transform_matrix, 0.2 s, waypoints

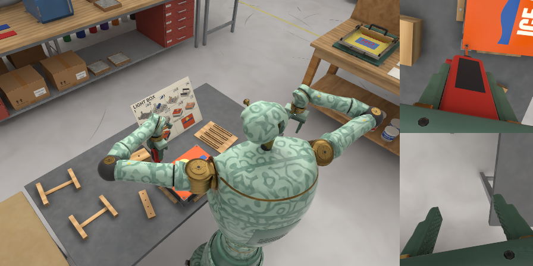R 321 -312 310, -1 1 -100, 72 69 0, 66. L 368 346 221, -1 1 -100, -92 -38 0, 42. Base. Camera -502 430 1305, 65 -22 -73, -26 -96 5
right matrix: -0.693 0.721 -0.008 0.321 0.721 0.693 0.006 -0.312 0.010 -0.001 -1.000 0.310; gripper: 0.066
left matrix: 0.384 -0.923 -0.008 0.368 -0.923 -0.384 0.006 0.346 -0.009 0.005 -1.000 0.221; gripper: 0.042
base: 0.000 0.000 0.000

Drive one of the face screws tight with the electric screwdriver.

right matrix: -0.693 0.721 -0.007 0.320 0.721 0.693 0.007 -0.312 0.010 -0.001 -1.000 0.310
left matrix: 0.384 -0.923 -0.005 0.367 -0.923 -0.384 0.006 0.345 -0.007 0.002 -1.000 0.216; gripper: 0.032
